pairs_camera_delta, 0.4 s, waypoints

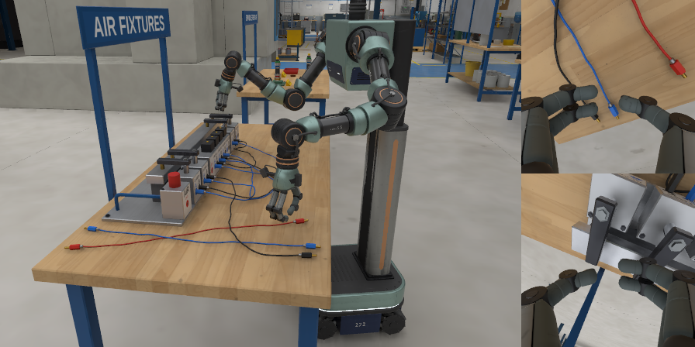R -197 -304 1879, -33 78 53, 18 60 -78, 23, tips 0 -21 130, 12 19 131, -12 20 131. L 69 120 1112, 0 94 33, 61 -26 75, 23, tips 0 21 129, 12 -20 131, -12 -19 131. Base. Camera 584, -1 -93 -37

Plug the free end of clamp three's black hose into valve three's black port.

R: rotation rx=+0.0 ry=+0.0 rz=-0.1 thumb thumb_x=+0 thumb_y=+0 thumb_z=+0 index index_x=+0 index_y=+0 index_z=+0 | L: position x=+42 y=+35 z=-62 rotation rx=+2.2 ry=-27.6 rz=-10.6 grip=+1 thumb thumb_x=+0 thumb_y=+0 thumb_z=+0 index index_x=+0 index_y=+0 index_z=+0 middle middle_x=+0 middle_y=-1 middle_z=+0 | base forward=+0 left=+0 turn_left=+0.0
